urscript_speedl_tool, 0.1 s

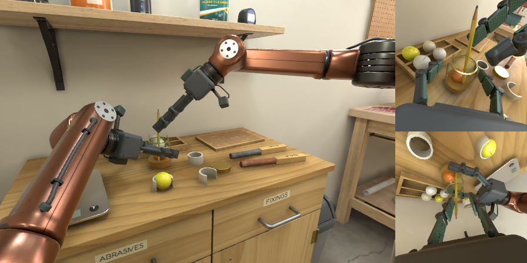R -99 163 613, -70 71 4, -14 -8 -99, 44. L -114 254 632, 53 41 74, 81 0 -58, 102. Camera 303, 0 29 96, 100 0 0

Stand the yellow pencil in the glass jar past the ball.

speedl(in_tool([0.002, 0.003, -0.058, 0.00, 0.00, 0.00]), a=5) # right
rq_move(174) # right
speedl(in_tool([0.005, 0.004, -0.058, 0.00, 0.00, 0.00]), a=5) # left
rq_move(67) # left
